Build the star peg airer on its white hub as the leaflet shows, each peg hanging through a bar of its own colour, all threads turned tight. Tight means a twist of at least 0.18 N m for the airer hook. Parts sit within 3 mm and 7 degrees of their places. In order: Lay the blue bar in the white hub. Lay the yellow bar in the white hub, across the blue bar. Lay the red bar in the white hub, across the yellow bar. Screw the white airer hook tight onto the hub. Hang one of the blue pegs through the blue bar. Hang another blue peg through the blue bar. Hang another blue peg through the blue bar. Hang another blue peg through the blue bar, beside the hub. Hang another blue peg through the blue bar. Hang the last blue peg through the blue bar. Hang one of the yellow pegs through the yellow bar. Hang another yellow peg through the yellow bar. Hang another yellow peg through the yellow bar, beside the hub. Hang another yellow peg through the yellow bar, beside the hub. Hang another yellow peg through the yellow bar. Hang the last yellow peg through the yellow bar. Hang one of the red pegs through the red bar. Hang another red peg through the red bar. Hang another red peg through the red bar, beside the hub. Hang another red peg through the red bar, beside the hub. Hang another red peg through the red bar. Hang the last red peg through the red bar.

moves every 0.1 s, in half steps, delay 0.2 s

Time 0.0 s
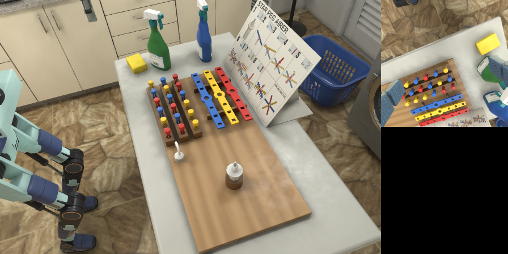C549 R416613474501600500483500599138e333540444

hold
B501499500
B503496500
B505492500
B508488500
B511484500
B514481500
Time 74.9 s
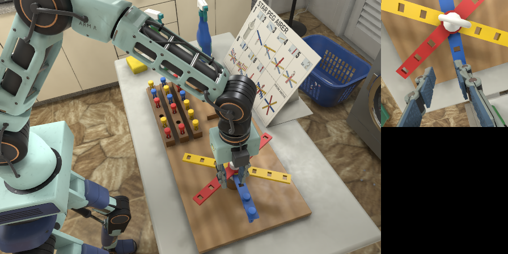C549 R509666350501600500597499523037e433553373

R448508589498498502500
R457508593
R464508596500498502500
R468508598
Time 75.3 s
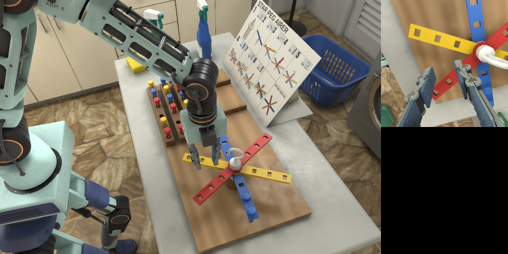C549 R497667365501600500597499524037e424549377

R474508599500498502500
R476508601
R478508600502498500500
R479506602502498500500
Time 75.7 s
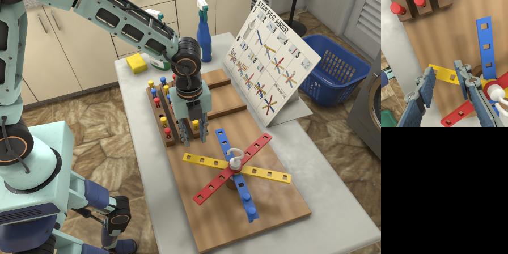C549 R490669386500600499597500525037e419548384

R480506600
R483508602500498502500
R485508601
R487508601502498500500e493520548
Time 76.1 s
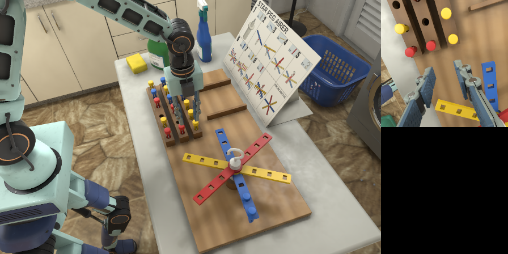C549 R486670409500600500597500526037e416549391

R485510601
R484514599502498500500
R486522599
R487530593500498500500
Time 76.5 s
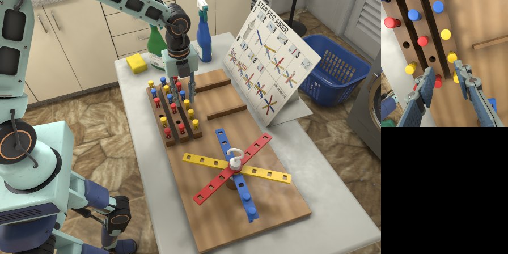C549 R483672431500600500596500528037e416554402

R489542578
R492552556
R496552527
R499544508
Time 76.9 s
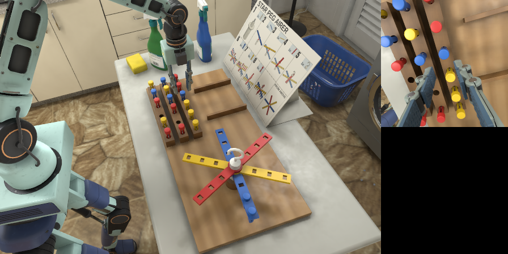C549 R480679452500600499596501529037e417563413

R500524500
R500508498
hold
hold
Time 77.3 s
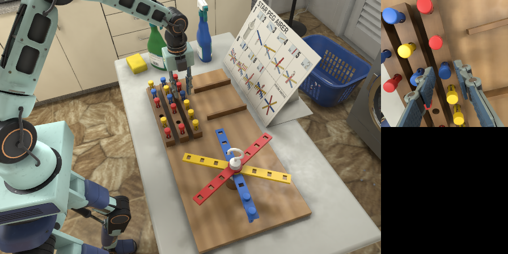C549 R479688456500600500596500529037e419567417

R500500500500500500463
hold
hold
hold
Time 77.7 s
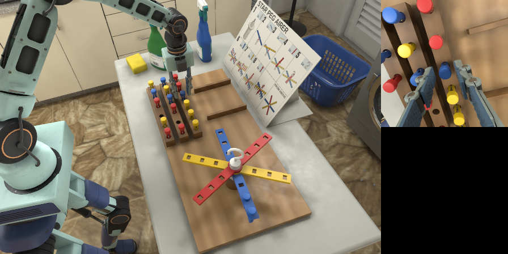C549 R479688455500600500596500529036e419567417

hold
hold
R500494500
R502464500
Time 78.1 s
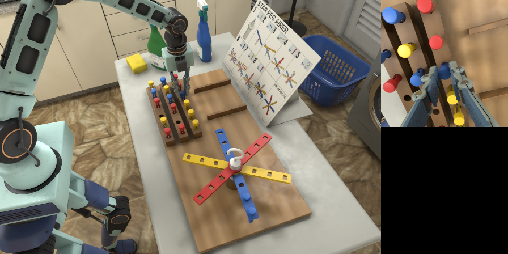C549 R479688455500600500596500529019e419567417

R501432496
R507414477
R513416452500500500500
R519440426
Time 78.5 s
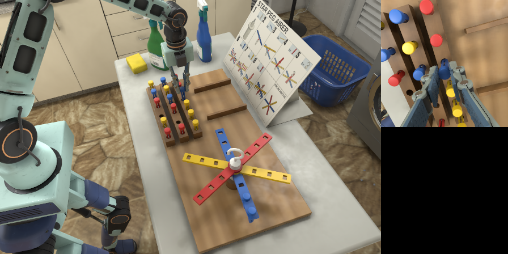C549 R480680455500600500596500529019e417564415

R527460407500502500500
R529474397
R529482397498502502500
R531484394
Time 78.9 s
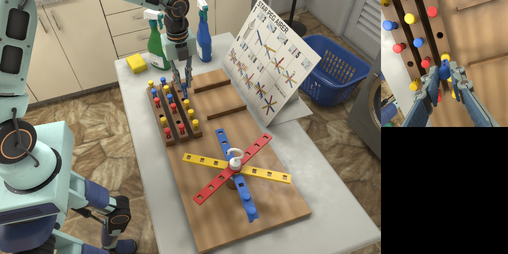C549 R484666437501600501596499528019e415553401

R531486396498502500500
R529486397
R531486396500502500500
R531484396500504500500
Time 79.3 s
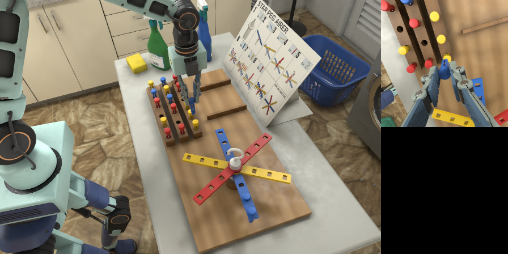C549 R491662414500600500596500527019e417549391

R533484396
R535484396
R538486399498502500500
R537486397498504500500
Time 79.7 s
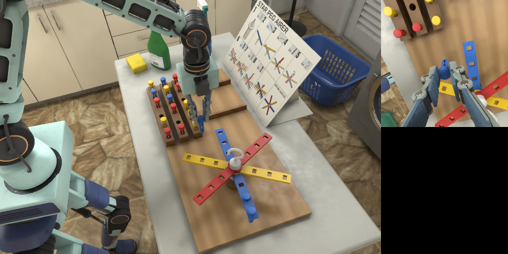C549 R497659393500600501597500525019e419548385

R542486401
R548484402500502498500
R556488411
R566510430500502500500
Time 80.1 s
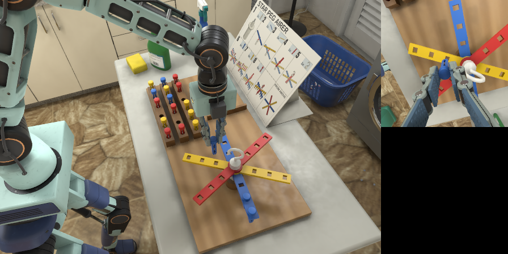C549 R505656370500600500597500524019e426550379

R570536455
R549554479
R519556493
R504534499499502496500
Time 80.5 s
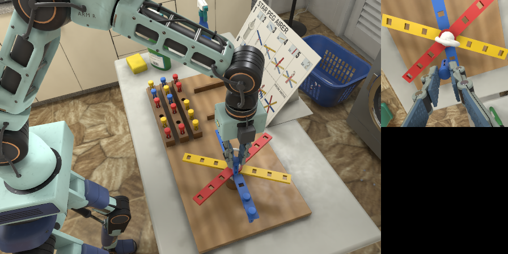C549 R519658355499600501597501522019e439558374

R500512502
hold
hold
R498504500
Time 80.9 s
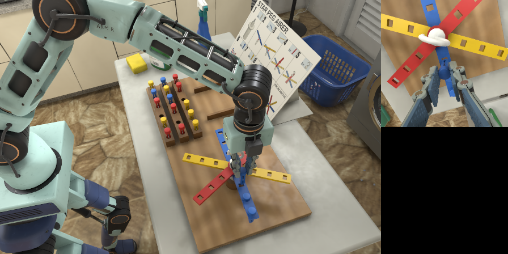C549 R521666354500600500598500522019e443561374

R498510500
R498518500
R498524500
R500532500
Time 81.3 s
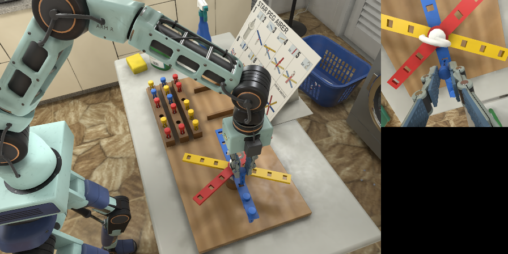C549 R521667354500600500598500522019e443562374

R502540500e516518510
R502546500e516518510
R502542502
R500532500
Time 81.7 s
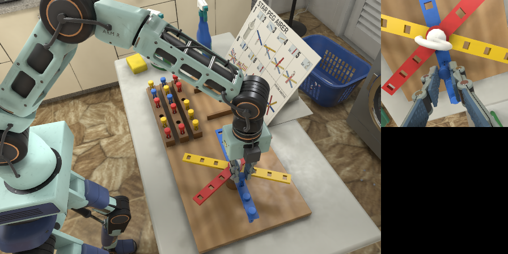C549 R521673354500600500598500521019e446564375

R500520500
R498510500
R500504500
hold
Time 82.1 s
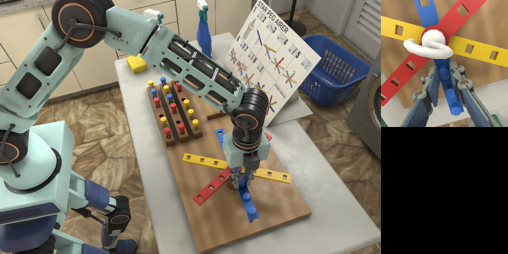C549 R521681354500600500598500522019e448567375

hold
R500500500500500500517
hold
hold
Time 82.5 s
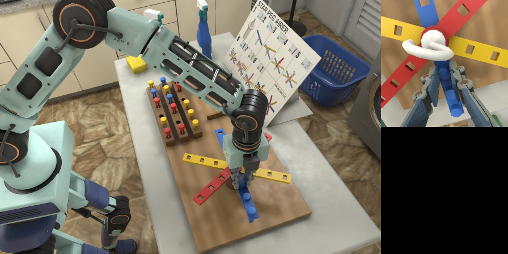C549 R521681354500600500598500522019e448567375

hold
R500494500
R500466500
R498434500500498500500
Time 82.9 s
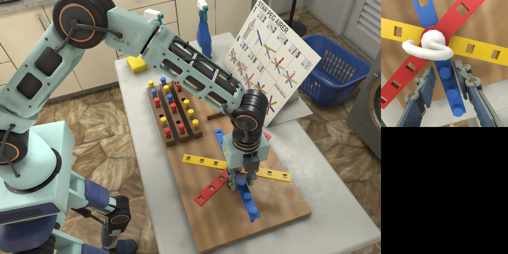C549 R521681354500600500598500522036e448567375

R494410503
R488404504
R471408510500498500500
R453426521
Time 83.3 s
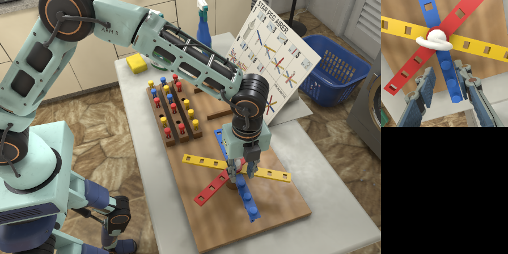C549 R521668354500600500597500522036e443562375

R440466543
R435502564498498502500
R439520580
R444522587
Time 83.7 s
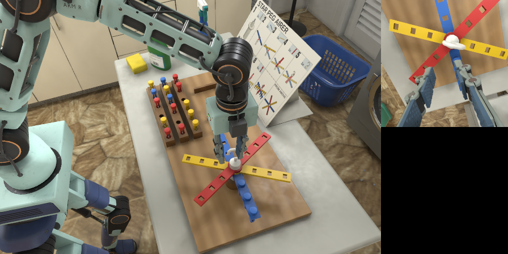C549 R511653359501600501597499523036e430552376

R450520588500498502500
R455520590
R455520594500498500500
R457520591500498500500
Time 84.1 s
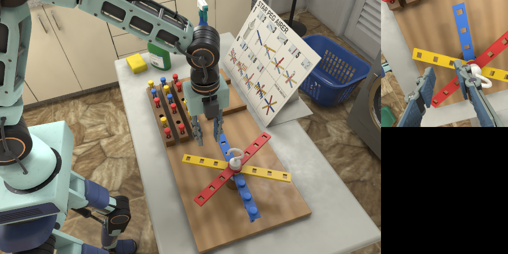C549 R499658378500600500597500525036e421548381

R457520593
R457518593500498502500
R457520593
R459520593502498500500
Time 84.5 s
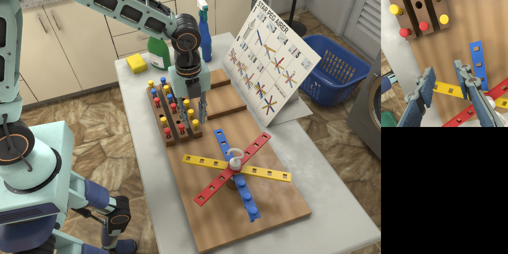C549 R489663401500600499597500526036e414547388

R459520595502498500500
R459520595
R461524593500498500500
R463528590
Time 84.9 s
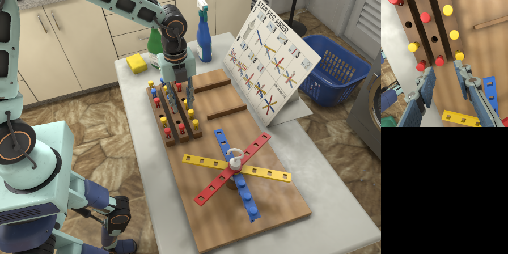C549 R480667422500600500596500527036e412549396

R461532591e491526550
R462540584502498502500e491528552
R472550569e501530546
R481558549
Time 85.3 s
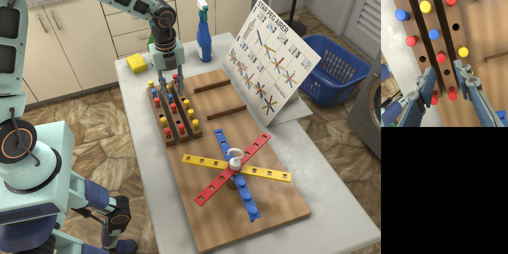C549 R471674443500600499596500528036e410554407

R490556526
R495544509
R500526498
hold
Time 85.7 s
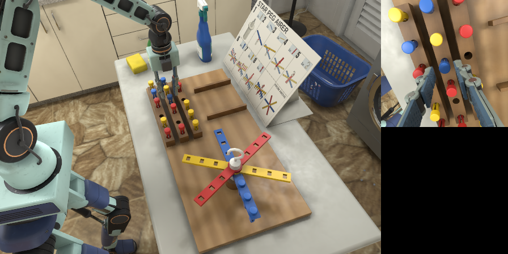C549 R467686452500600500596501529036e412561414

hold
hold
R500500500500500500464
hold
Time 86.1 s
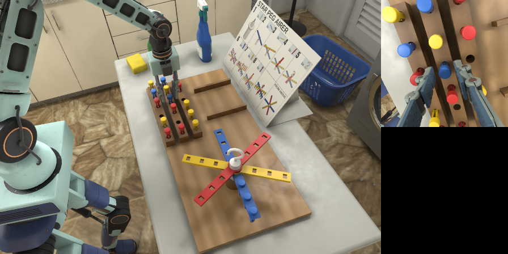C549 R468688452500600500596500529036e413561414

hold
hold
hold
hold
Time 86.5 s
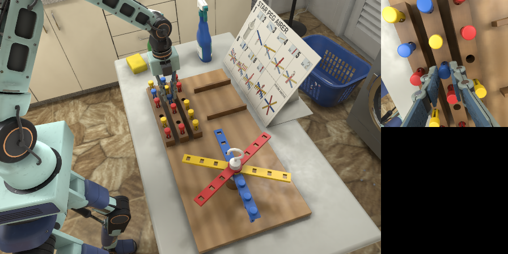C549 R468688452500600500596500529020e413561414

R500494500
R500468500
R502438498
R510420486
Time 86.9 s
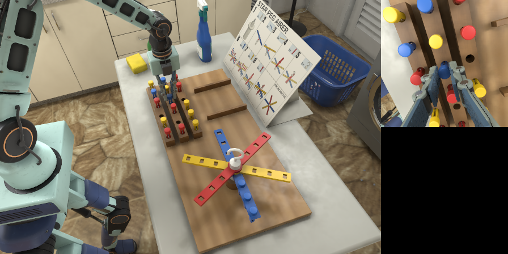C549 R468687452500600500596500529019e412561414

R522420468
R537438448498502500500
R550460430
R555476421500502500500
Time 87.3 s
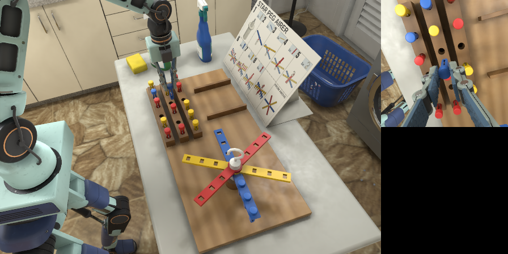C549 R471670447500600500596500529019e409554407

R558484417500502500500
R556488417500504500500
R559490419
R557490419500502500500
